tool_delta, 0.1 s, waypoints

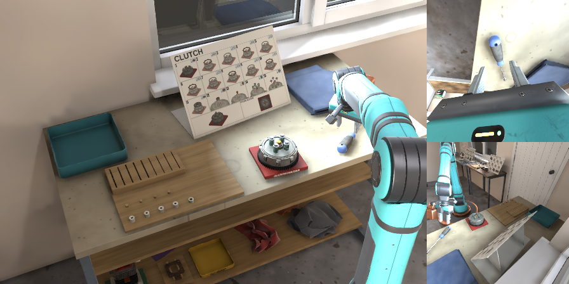R 414 996 1236, 19 94 28, -82 -1 57, 50. Camera 1103, -2 65 76, 100 2 0

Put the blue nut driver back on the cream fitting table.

R486500455500500500500
